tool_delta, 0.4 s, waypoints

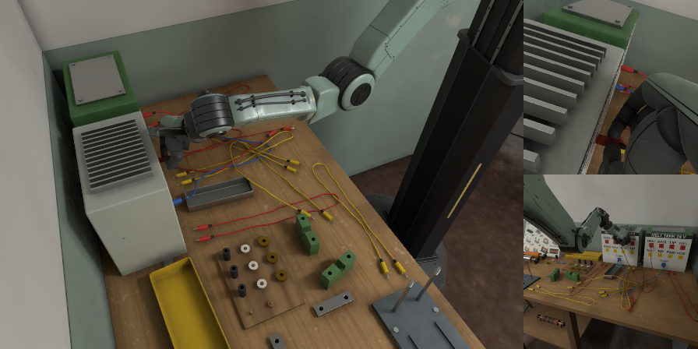R -237 664 648, -35 93 -12, -34 -1 94, 0, tips 21 44 128, 24 68 131, 8 54 76, -13 52 68. Base. Camera 827, 0 74 67, 100 1 0

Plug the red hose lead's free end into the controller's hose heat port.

R513498506500500500501t505524486i505477484m500500500r500500499 B500500500
